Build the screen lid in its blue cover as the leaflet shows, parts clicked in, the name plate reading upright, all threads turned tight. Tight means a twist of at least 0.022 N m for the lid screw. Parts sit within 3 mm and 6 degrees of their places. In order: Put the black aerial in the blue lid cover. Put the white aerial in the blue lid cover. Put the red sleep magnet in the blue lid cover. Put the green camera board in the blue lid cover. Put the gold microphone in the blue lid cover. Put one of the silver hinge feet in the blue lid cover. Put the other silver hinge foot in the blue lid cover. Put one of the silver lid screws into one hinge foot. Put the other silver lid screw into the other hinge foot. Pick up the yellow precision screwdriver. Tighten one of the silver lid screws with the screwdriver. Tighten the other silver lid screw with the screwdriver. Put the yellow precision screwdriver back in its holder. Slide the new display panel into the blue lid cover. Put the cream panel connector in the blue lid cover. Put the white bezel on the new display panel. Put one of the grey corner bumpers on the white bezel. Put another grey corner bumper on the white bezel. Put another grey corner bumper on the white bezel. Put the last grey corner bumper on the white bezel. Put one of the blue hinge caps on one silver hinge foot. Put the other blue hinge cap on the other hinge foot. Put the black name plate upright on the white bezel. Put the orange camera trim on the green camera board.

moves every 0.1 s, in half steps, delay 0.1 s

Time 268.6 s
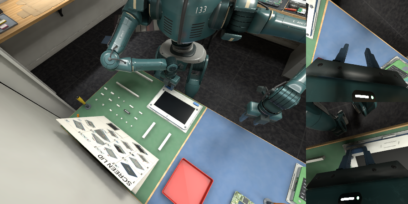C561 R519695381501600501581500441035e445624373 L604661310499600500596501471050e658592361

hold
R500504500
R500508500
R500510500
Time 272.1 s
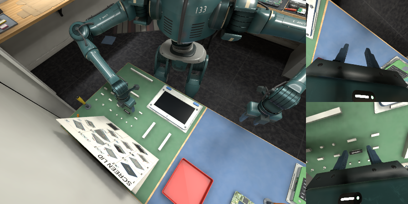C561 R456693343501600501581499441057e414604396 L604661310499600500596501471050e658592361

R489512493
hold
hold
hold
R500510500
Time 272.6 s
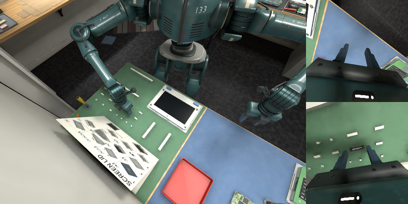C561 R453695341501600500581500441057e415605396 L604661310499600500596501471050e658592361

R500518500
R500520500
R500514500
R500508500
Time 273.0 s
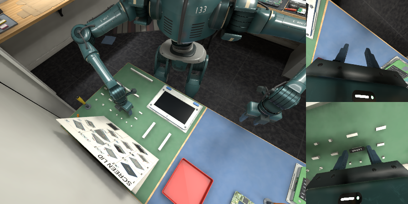C561 R453698341501600500581500441057e415607396 L604661310499600500596501471050e658592361

hold
hold
R500500500500500502460
R500500500500500502460
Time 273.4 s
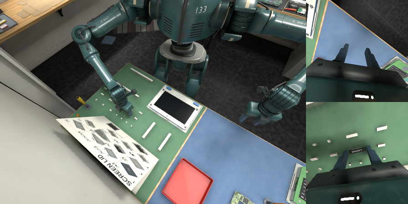C561 R453699341501600500581500441057e416607395 L604661310499600500596501471050e658592361

R500500500500500500460
R500500500500500500490
R500500500500500500490
R500500500500500500490
hold
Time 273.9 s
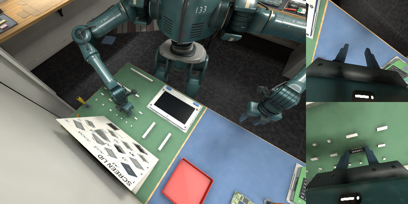C561 R453699341500600500581500441047e416607395 L604661310499600500596501471050e658592361

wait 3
R500490500
R504480500
R520468504
R541462511
R572472520e510488479
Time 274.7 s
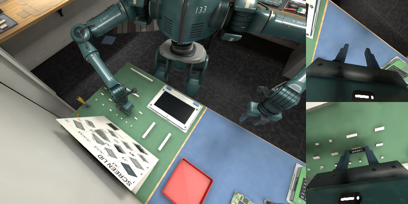C561 R455695341500600500581500441047e415606395 L604661310499600500596501471050e658592361

R599490528e523500464
R611500531e532508455
R613504533
R613504533
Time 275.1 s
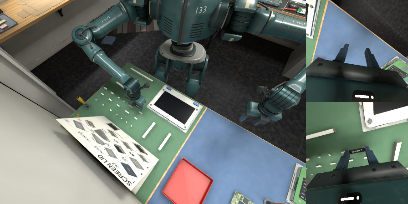C561 R474691347500600500581500441047e420605389 L604661310499600500596501471050e658592361

R611502531500500498500
R611502531
R609502531
R611502531
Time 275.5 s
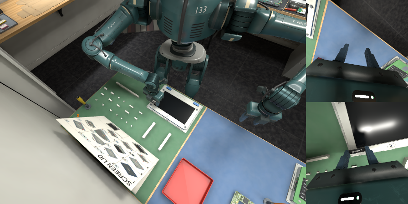C561 R498692354500600501581500441047e432611377 L604661310499600500596501471050e658592361

R609502529
R605502527
R599502528
R582504523
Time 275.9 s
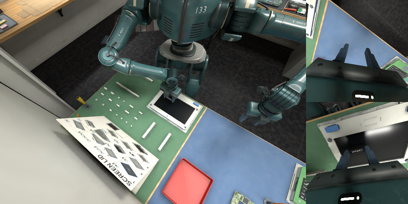C561 R521693360500600501581500441047e449617368 L604661310499600500596501471050e658592361

R566506519
R547510512
R531512509
R516508505
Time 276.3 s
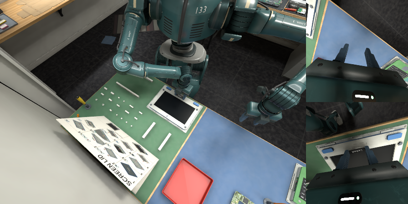C561 R536694365500600501581500441047e463621365 L604661310499600500596501471050e658592361

hold
hold
hold
R498502498
R498506498
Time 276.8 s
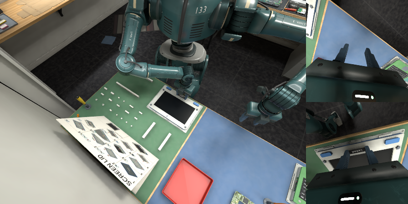C561 R538695365500600500581500441047e465622365 L604661310499600500596501471050e658592361

hold
R500506500
hold
R500504502
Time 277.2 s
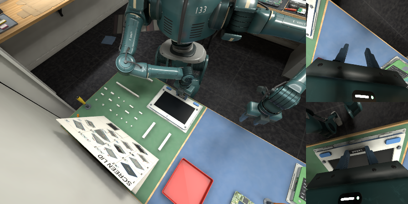C561 R538696365500600500581500441047e465622365 L604661310499600500596501471050e658592361

hold
R502502500
hold
R500500500500502500510
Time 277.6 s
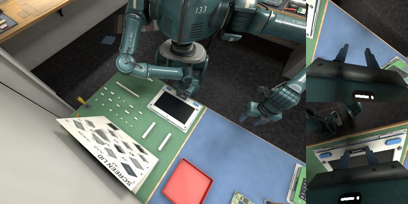C561 R538696365500600500581500441047e465623365 L604661310499600500596501471050e658592361

R500500500500502500505
R500500500500500500500
hold
hold
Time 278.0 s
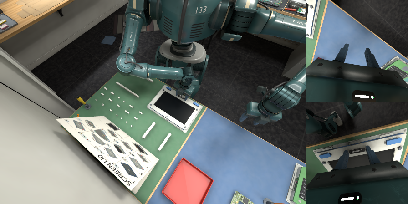C561 R538696365500600501580500440052e465623365 L604661310499600500596501471050e658592361

R500494500
R500490500
hold
hold
